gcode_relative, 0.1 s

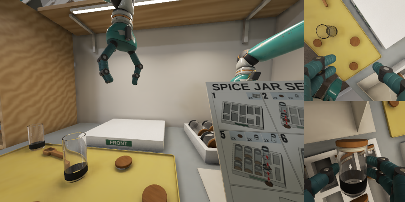R 507 -378 164, -19 35 -92, 45 86 24, 43, tips 0 -33 145, 12 27 146, -12 27 146. L 508 30 280, -1 2 -100, 53 -84 -2, 64, tips 0 41 145, 12 -40 147, -12 -41 147. Base. Camera 188 -13 237, 99 -14 -8, -14 -99 0

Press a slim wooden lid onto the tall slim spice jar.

T1 G91 G1 X-0.9 Y-19.0 Z-12.7 A-4.2 B-3.4 C3.3 S28.4
T2 G91 G1 X0.0 Y0.0 Z0.0 A0.0 B0.0 C0.0 S64.7
